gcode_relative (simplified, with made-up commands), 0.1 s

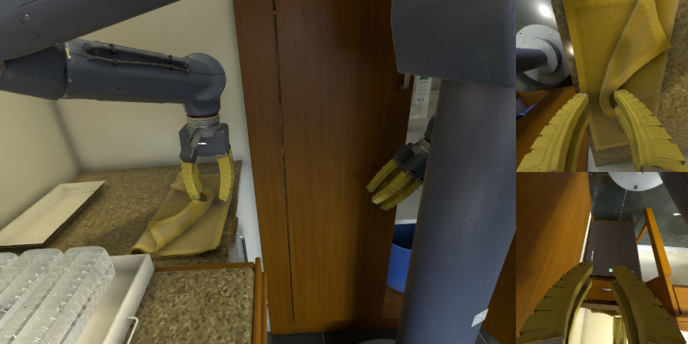R 214 4 210, 30 57 -76, -88 47 0, 31. L 285 409 314, 2 7 -100, 42 90 8, 41. Camera -290 501 639, 84 -30 -45, -38 -92 -9

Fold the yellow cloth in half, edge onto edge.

T1 G91 G1 X0.0 Y0.0 Z0.0 A0.0 B0.0 C0.0 S30.4
T2 G91 G1 X-0.6 Y-1.6 Z9.1 A-1.4 B0.7 C0.4 S39.6
